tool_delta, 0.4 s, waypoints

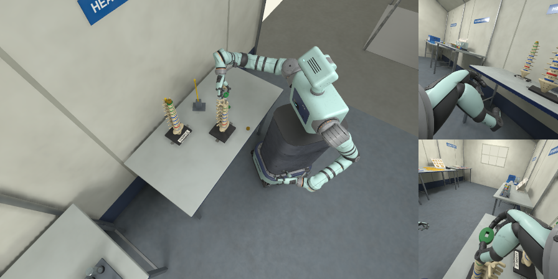R 60 942 764, 45 82 -35, -61 -1 -79, 21, tips 14 16 91, 14 62 92, 5 38 53. L 381 1292 430, -56 39 73, 83 20 53, 34, tips 13 -7 93, 13 -72 93, 5 -37 62. Base. Camera 2056, -3 89 46, 100 4 0

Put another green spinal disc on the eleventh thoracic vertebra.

R495500508501501499485t501504499i501495498m500500499 L500500500500500500501t501500500i500500500m500500500
